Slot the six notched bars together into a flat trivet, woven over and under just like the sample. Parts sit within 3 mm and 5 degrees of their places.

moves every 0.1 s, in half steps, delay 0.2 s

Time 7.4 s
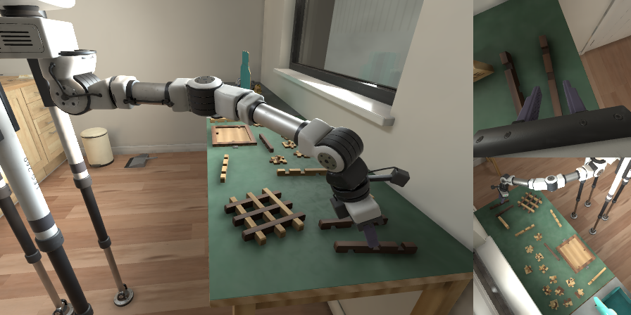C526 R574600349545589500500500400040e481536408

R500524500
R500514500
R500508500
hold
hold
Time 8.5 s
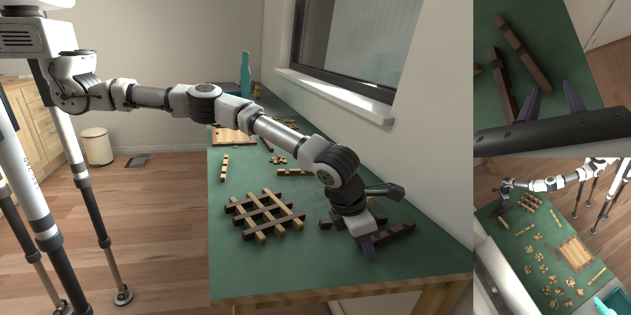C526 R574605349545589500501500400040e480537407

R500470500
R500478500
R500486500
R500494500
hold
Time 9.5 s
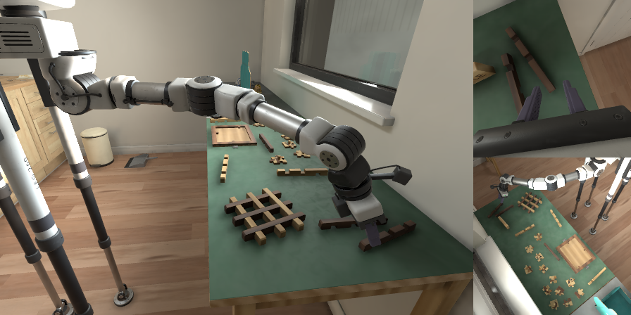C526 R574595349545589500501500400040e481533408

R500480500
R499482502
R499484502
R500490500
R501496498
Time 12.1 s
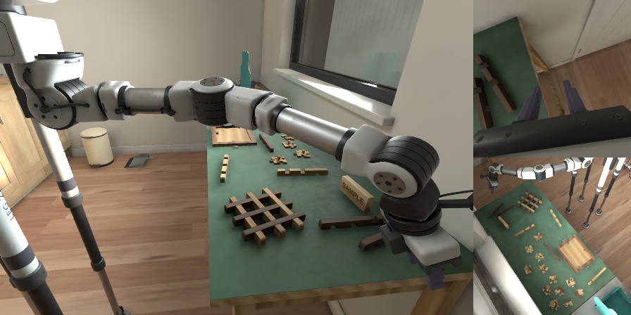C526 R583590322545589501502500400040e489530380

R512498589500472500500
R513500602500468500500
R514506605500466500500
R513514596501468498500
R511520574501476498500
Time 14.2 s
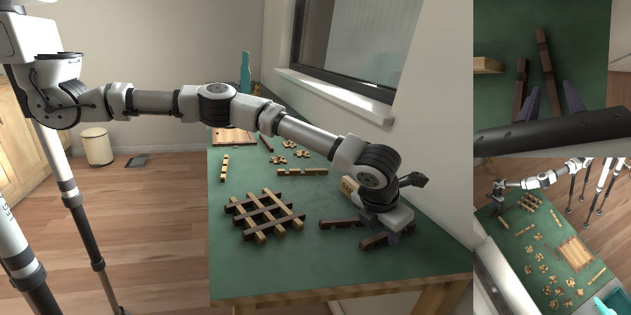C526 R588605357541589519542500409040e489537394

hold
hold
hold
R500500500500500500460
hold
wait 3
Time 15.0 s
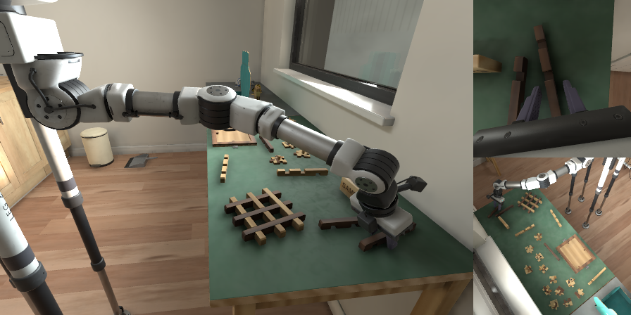C526 R588606357541589519542500409040e489537394

hold
hold
hold
R500494500
R500484500
R500466500
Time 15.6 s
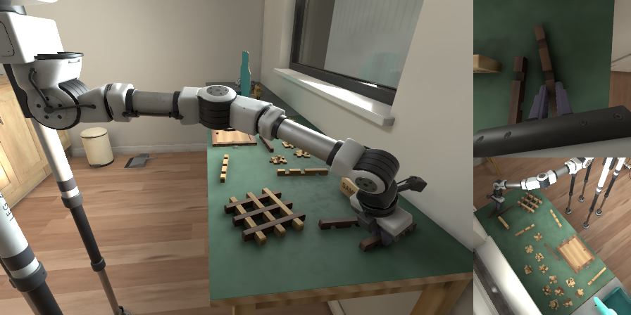C526 R588606357541589519542500409014e489537394

R500450500
R498442499
R498444499
R500454500
R500470500
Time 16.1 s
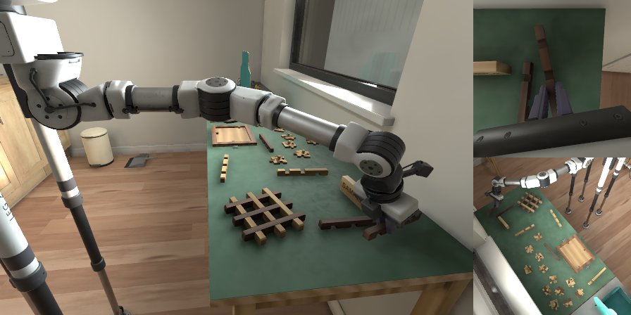C526 R588593357541589519541500409014e489530395

R500484500
hold
R500498500
hold
hold
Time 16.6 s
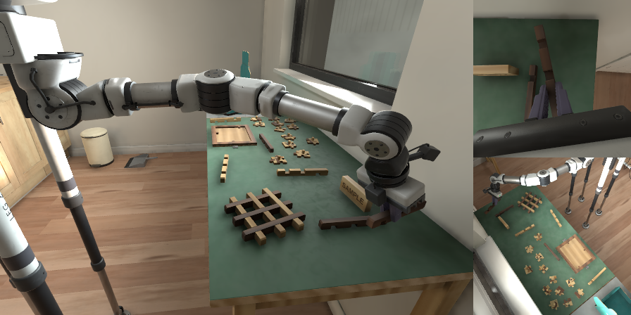C526 R588589357541589519542500409014e489528396

R497484503
R489466511
R474450528500504500500
R460442546500508500500
R444448564500508500500
R431460576500510500500
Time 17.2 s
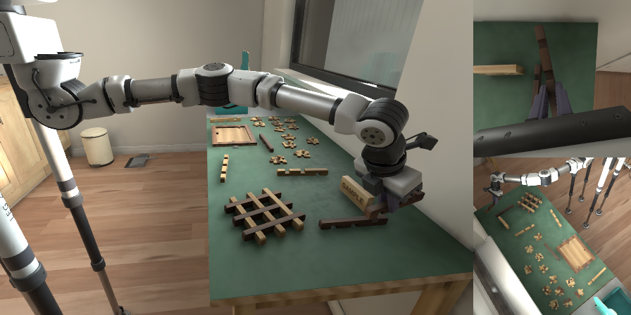C526 R584581361542589518540500408014e487521407

R426480582501510503500
R426494582501510503500
R427500580499510502500
R426500582499512502500
R425502584499512502500
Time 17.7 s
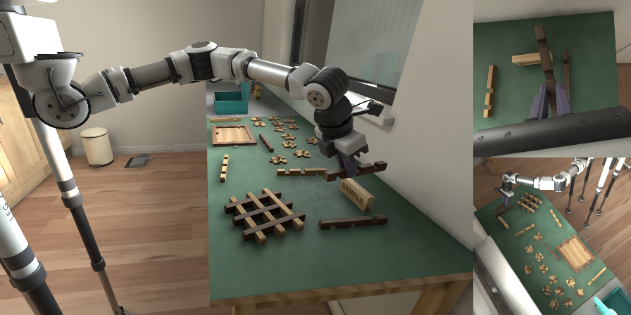C526 R565573382544589514531500405014e472512437

R426502582500510500500
R426502582502510501500
R426500582501512503500
R426500582499512502500
R426502582500510500500
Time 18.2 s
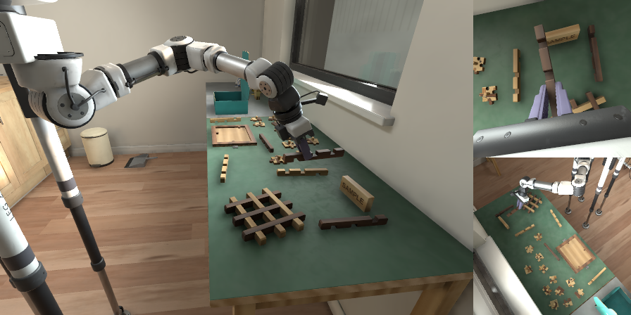C526 R545573404545589510521501402014e449510460

R425510584500510500500
R426520582500512500500
R426532582500512500500
R426542582501510503500
R426548582501510503500
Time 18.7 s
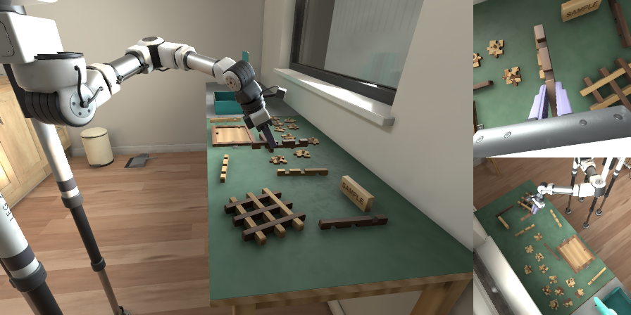C526 R524576427546589505510500400014e420513474

R426552582500510500500
R430554577500510500500
R435554571499510502500
R451550553
R468542537500504500500
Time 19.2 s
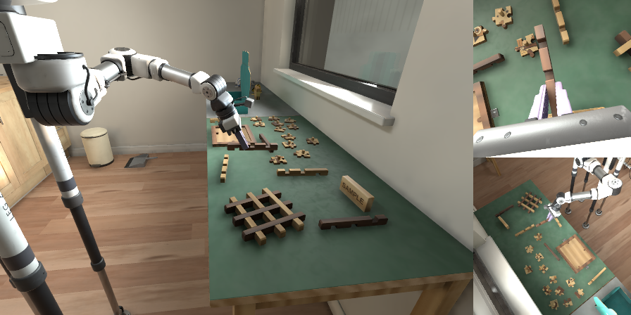C526 R503591450546589500499500400014e392522478

R484530519
R495520507
R500510500502500501500
hold
hold
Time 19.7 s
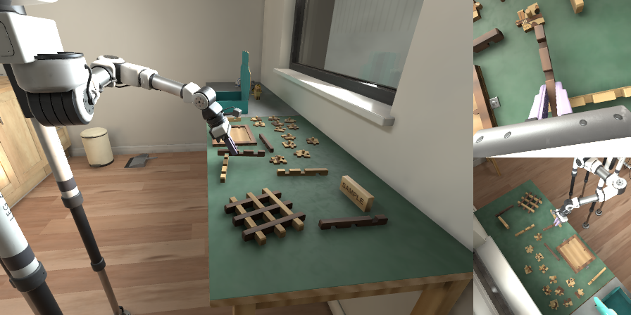C526 R499599455546589499497500400014e387526478

hold
R498500499498500499500
R497500497
R496500494497498501500
R496502494497498501500
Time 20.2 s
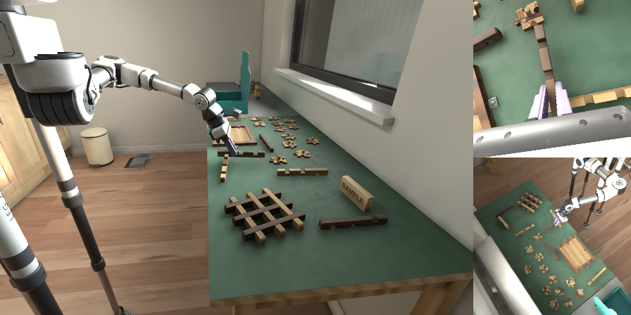C526 R498599455546589498497500400014e386526478

R498508495
R499512497
R499514497
R500512500
R500506500
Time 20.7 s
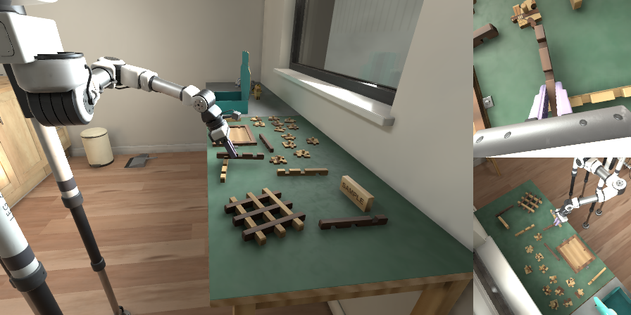C526 R498602454545589498498499400014e387528478

hold
hold
R500506500
R500510500
R500512500
R500512500499500502500
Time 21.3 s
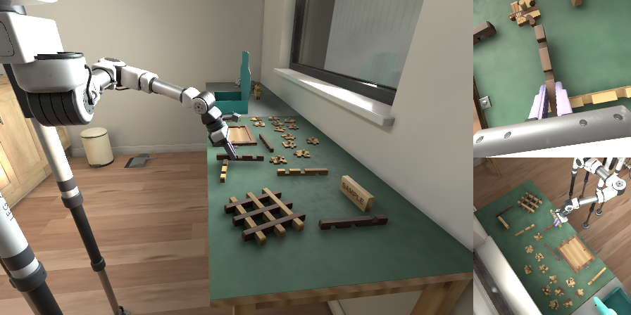C526 R498603454545589498498499400014e387529478

R500512500
R500510500
R500506500
hold
hold
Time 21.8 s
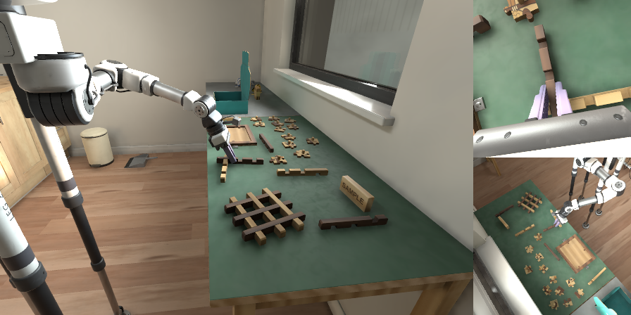C526 R498606454545589498498499400014e387530478

R500502500500500500521
hold
R500502500499500502500
hold
hold
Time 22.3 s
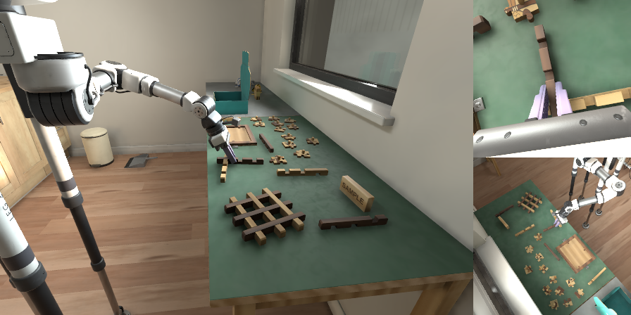C526 R498606454545589497498498400024e387531478

hold
hold
hold
R500484500
R501466498
R505448498
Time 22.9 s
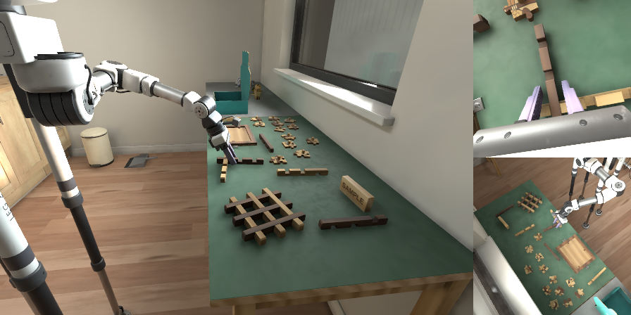C526 R498604454545589497498498400035e387530478

R515438495500500500504
R537446489500498500500
R561460483e564474502
R582478477500498500500
R597492472
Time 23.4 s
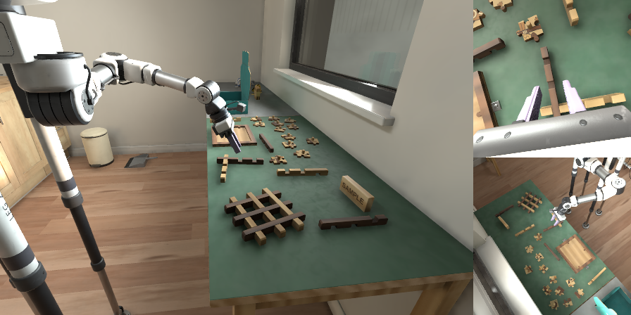C526 R506591451545589498499498400039e394522478

R605500469503496499500
R605500469
R603500470501496498500
R604500471501496498500
R604500471502496501500
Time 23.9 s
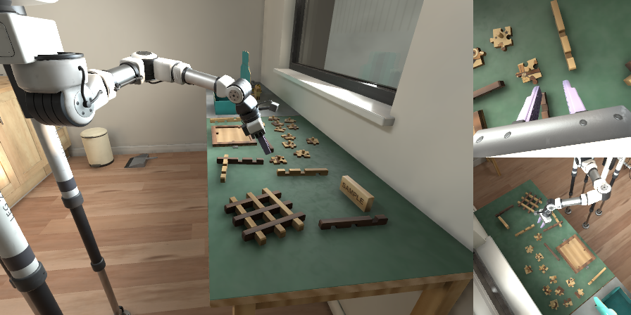C526 R533590443545589500501499400039e424523475

R604500471502496501500
R599506473
R590512476501498498500
R568518482
R546520488503498499500
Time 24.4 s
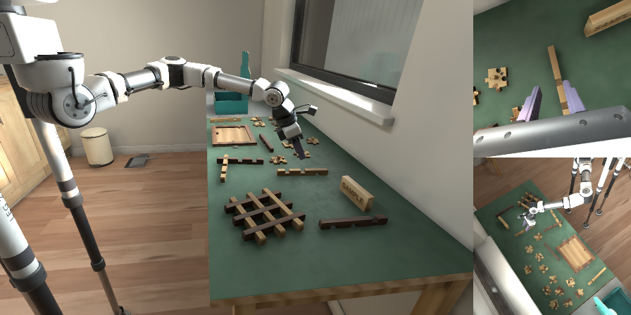C526 R561591435544590502504500400039e450527463

R523518496
R507514499
R501508503
hold
R500502500
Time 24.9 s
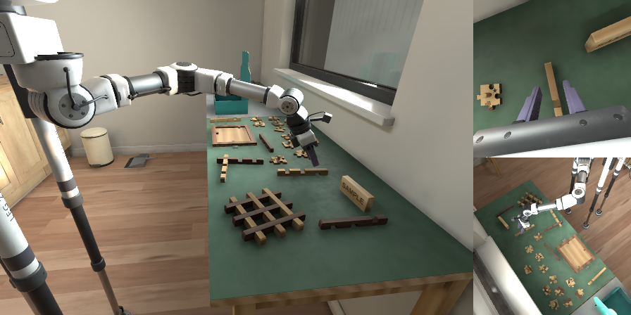C526 R567596434544590503505501400039e456529459

hold
hold
hold
R497508501498498499500
R496516500
R497528501
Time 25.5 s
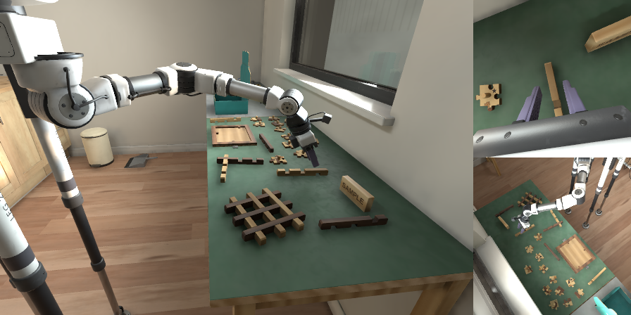C526 R567597434545589503506500400039e456530459

R497534501497500501500
R498532499
R499528502
R500522500
R500514500
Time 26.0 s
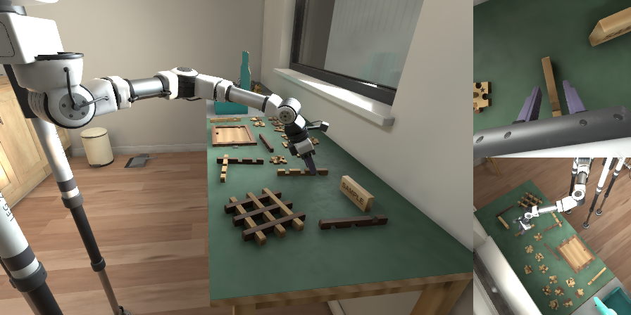C526 R566604434544590501506499400039e456534459

R500506500
hold
hold
R500500500500500500461
hold
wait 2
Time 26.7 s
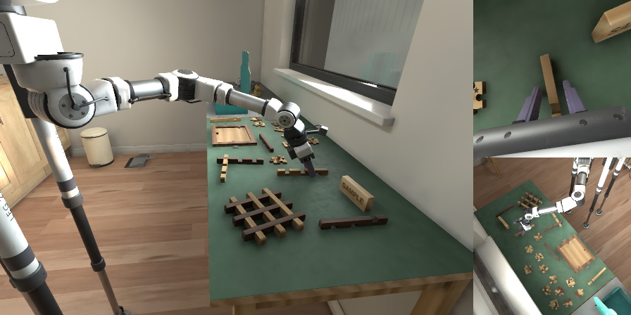C526 R566606434544590502506499400037e456535459

hold
hold
R500494500
R500484500
R500466500
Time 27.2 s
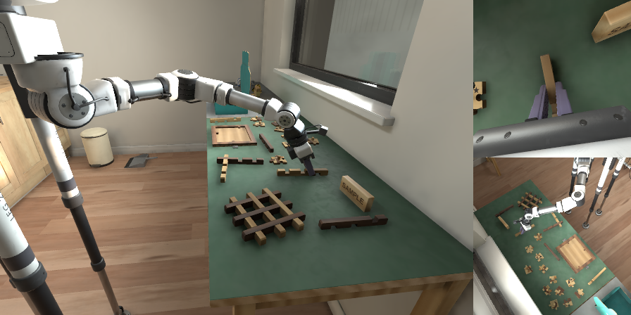C526 R566606434544590502506499400014e456535459

R500450500
R500442500
R500444500
R498454499
R501468498
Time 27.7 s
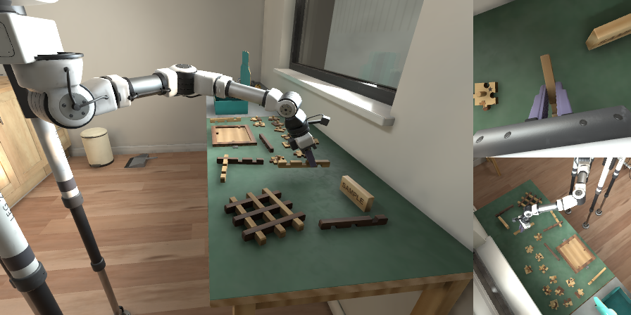C526 R566593434544590502506499400014e455529459

R500484500
R500494500
hold
hold
hold
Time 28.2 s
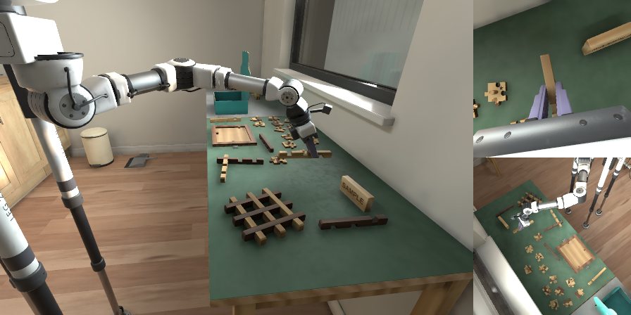C526 R566589434544590502506499400014e455526459

R496500500500496500500
R486500503500490500500
R467500508501478498500
R447498513501464498500
R427498516500450500500
R413500519499440502500
